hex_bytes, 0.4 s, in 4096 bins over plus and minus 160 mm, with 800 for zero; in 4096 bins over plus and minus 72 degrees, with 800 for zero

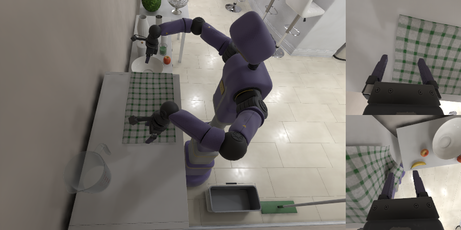R -89 711 809, -25 97 0, 2 1 100, 41. L -46 648 304, -42 91 -4, -9 0 100, 68. Camera 2027, 7 85 52, 100 -8 0

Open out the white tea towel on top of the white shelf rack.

8D28894DA8037FE7FF01C7F87EF7FC8038027FC000
